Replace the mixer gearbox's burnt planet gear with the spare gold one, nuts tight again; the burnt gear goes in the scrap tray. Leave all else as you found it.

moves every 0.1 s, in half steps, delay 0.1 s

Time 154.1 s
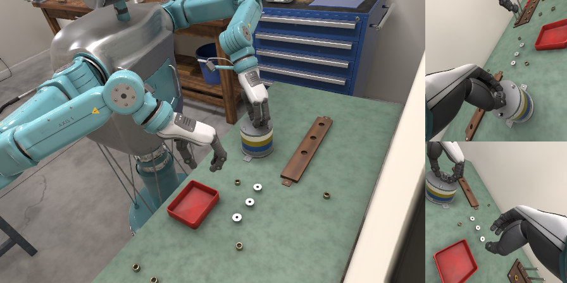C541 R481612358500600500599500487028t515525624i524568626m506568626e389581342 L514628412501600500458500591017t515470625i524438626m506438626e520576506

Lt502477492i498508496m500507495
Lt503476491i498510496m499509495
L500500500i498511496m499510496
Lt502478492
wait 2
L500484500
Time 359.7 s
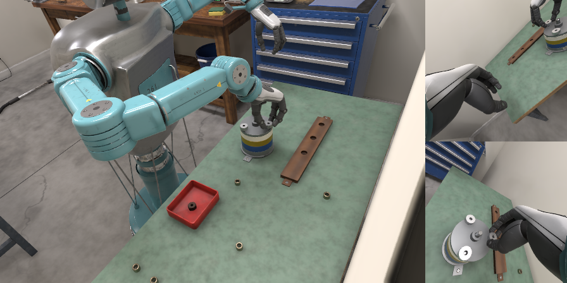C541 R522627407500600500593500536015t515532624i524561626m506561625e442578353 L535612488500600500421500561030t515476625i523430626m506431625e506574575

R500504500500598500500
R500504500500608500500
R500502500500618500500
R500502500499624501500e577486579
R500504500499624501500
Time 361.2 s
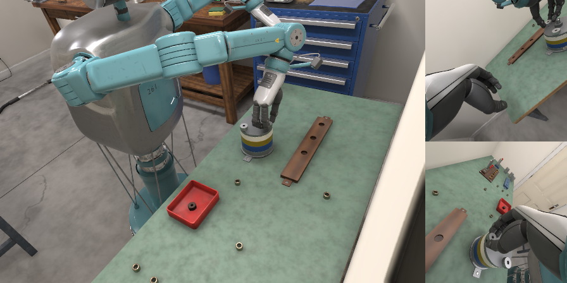C541 R522627406499600500434499425017t515529625i524561626m506562625e474570402 L535612487500600500421500561030t515476625i523430626m506431625e506574575

R500480503500380497500t500498500i500503500m500503500e456430435
R496486502500378500500t500497500i500504500m500504500e450442426
R497496500500378503500i500504500e448468417
R500498500501378501500
R499500501500378500500m500501500
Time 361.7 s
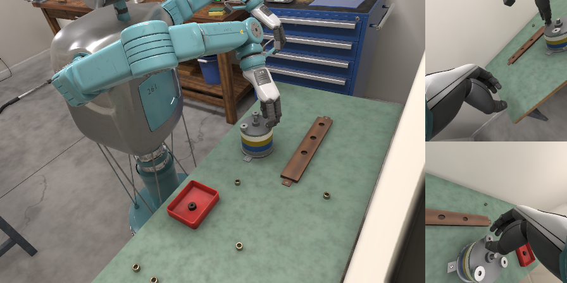C541 R523624406500600500535500406025t515526625i524566626m506566626e463557385 L535612488500600500421500561030t515476625i523430626m506431625e506574575

R497500500500378500500e431504409
R497502500501378501500
R499502499501380501500e430524422
R499500499500394500500
R500500497501406499500
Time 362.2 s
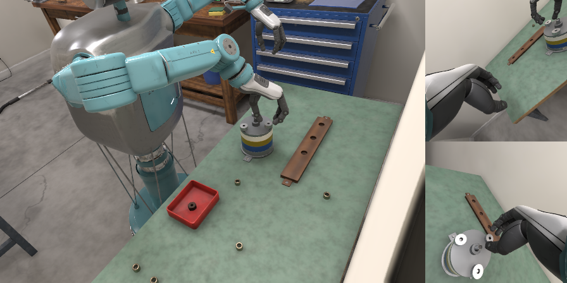C541 R522623407500600499599500489026t515526625i524567626m506567626e446560362 L535611487500600500421500561030t515476625i523430626m506431625e506574575

R501502499501412501500
R503502497501416501500
R501500499500418500500e509570487
R501500499500414500500e522592496
R501502499500404500500e542596516
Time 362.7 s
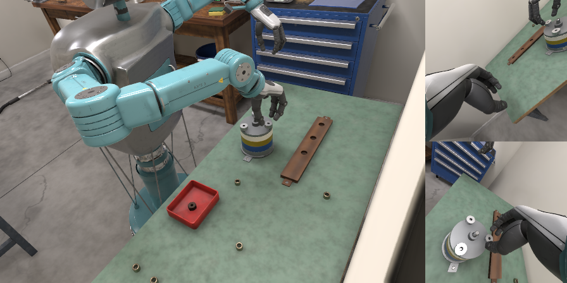C541 R522623406500600500579500562026t515526625i524567626m506567626e442571355 L535612488500600500420500561030t515476625i523430626m506431625e506574575

R501504499500394500500
R500514500500386500500
R501520501499388499500t500504500i500496500m501497500
R500520503499426499500t500506500i500493500m501494500
R500514503t500506500
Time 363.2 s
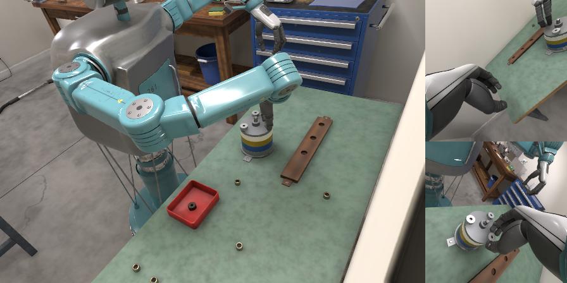C541 R522626406500600501497499600022t515528625i524565626m506565626e457587366 L535612488500600500421500561030t515476625i523430626m506431625e506574575

Rt500503500i500493500m500494500
Rt500502499i500498499m500498499
R501502499500500500500t500507498i499496498m499497498
Rt501513496i499495498m499495497
Rt501515496i499493498m499494498
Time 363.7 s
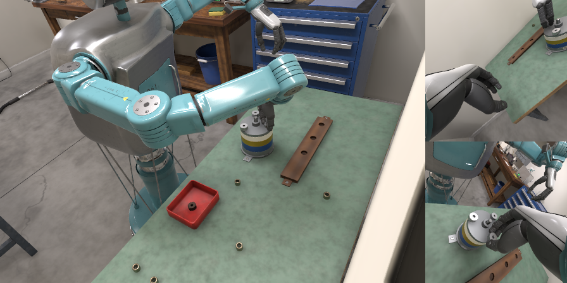C541 R522627407500600501491499600016t515530625i524560625m506562625e460588369 L535612488500600500421500561030t515476625i523430626m506431625e506574575

R501502499497526500500
R501502499497574500500t501513496
R500502497500604500500m500493497e423492427
R499502499501608499500e425472436
R500502500501602499500
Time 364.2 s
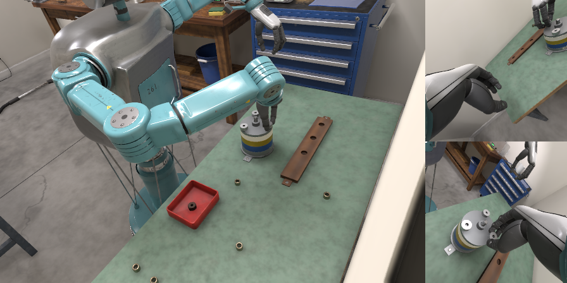C541 R522627406500600499543501590014t515532624i525560626m506562625e451588360 L535611488500600500421500561030t515476625i523430626m506431625e506574575

R500502500501596499500
R499502499501590499500e477460487
R500502500500588500500e494454500
R500502500501592501500
R500502500501594501500
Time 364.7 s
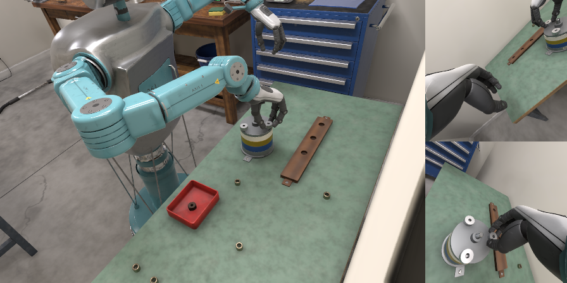C541 R522628407500600499596500528014t515532624i525560626m506561625e442577354 L535612488500600500420500561030t515476625i523430626m506431625e506574575

R500502500500602500500e543472539
R500502500500614500500
R500502500500622500500i497492497
R500502500500624500500e574494579
R500502500500624500500e570490589
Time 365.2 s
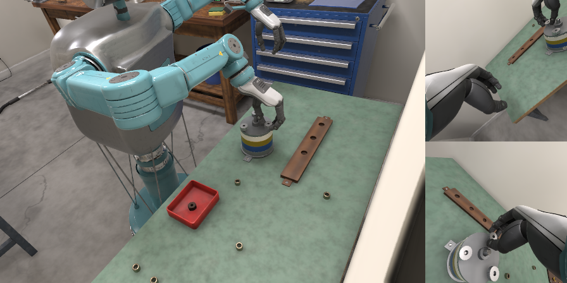C541 R522628407500600500576500435014t515532624i524560626m506561625e454572365 L535612488500600500420500561030t515476625i523430626m506431625e506574575

R500502500499624501500e561486594
R497502500499622501500e553472603
R499502499499622501500e542470604
R500500500500624500500
R500502500500624500500t501513497i499493498m500495499e535534582
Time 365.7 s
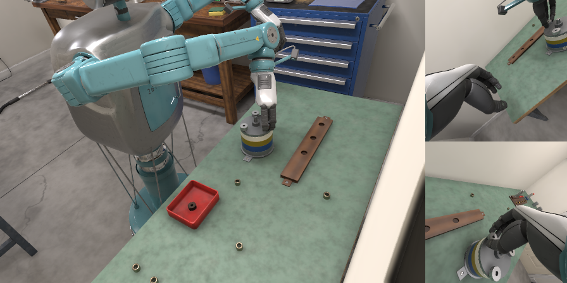C541 R523628407500600500474500403014t515531624i524560625m506561625e469566390 L535612488500600500420500561030t515476625i523430626m506431625e506574575

R499502501500590500500t501506499i499497499m500497499e522522562
R499498501500542500500t501500500i500501500m500500499
R499492501500480500500t500499500i500501500m500501500e495492488
R500484500500422500500t500498500i500501500m500501500e476460452
R501480499501386499500i500502500m500502500e464430438
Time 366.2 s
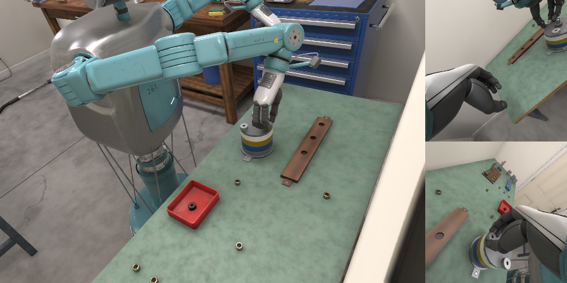C541 R522627407499600500440499420018t516529625i524562626m506562625e473570401 L535612487500600500421500561030t515476625i523430626m506431625e506574575

R500482500501378499500t500497500i500503500m500504500e455432433
R497490500500378500500i500505500m500504500e451460419
R497498500500378500500m500503500e447478412
R500500500500378500500
R499500501501378501500m500501500
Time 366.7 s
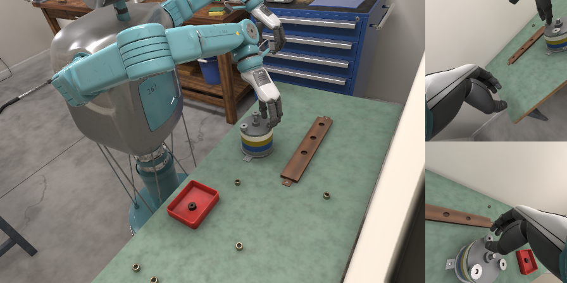C541 R522624406500600499545500411026t516526625i524567626m506567625e462557382 L535612488500600500421500561030t515476625i523430626m506431625e506574575

R497500500501378501500e430510411
R497502497501378501500
R499500499500386500500e436528430
R499502499501400499500
R501500499503410500500
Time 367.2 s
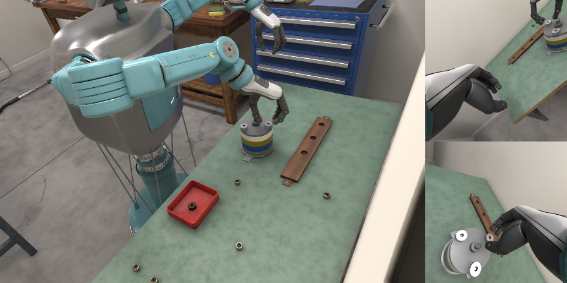C541 R522624407500600499600500497026t516526625i524567626m506567625e445561360 L535612487500600500421500561030t515476625i523430626m506431625e506574575

R501504499501414501500
R504502498500416500500
R503500500500418500500e515576492
R501500499500410500500e533600505
R500504497500400500500e550590525
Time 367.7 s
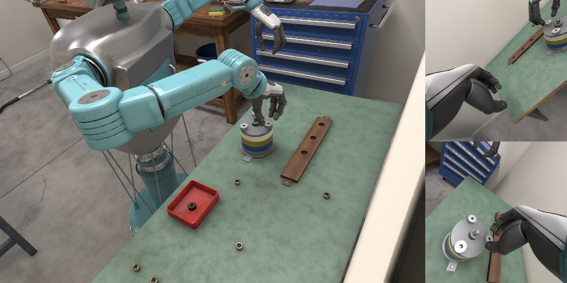C541 R522624407500600500574500568026t516526625i524567626m506567625e442573355 L535612488500600500420500561030t515476625i523430626m506431625e506574575

R501508499500390500500
R501516501499382499500
R500520503499404499500t500506500i500494500m500495500
R499518501500450500500
R500510500t499506500i500494500m500495500
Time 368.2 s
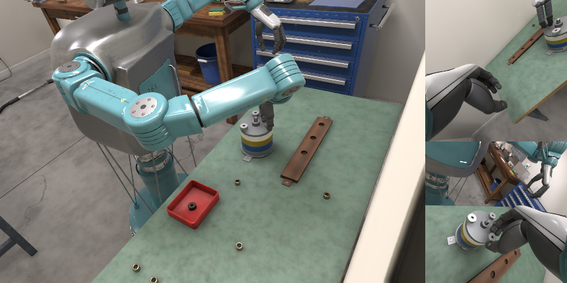C541 R522627407500600501493499600021t516529625i524565626m506565625e458588367 L535612488500600500420500561030t515476625i523430626m506431625e506574575

Rt499500500i500494500m500495500
Rt500502500i500497500m500499500
R501502499t501507498i499497499m500498499
Rt501513496i499496498m500497498
R501502499499508499500t501516495i499494497m500495497
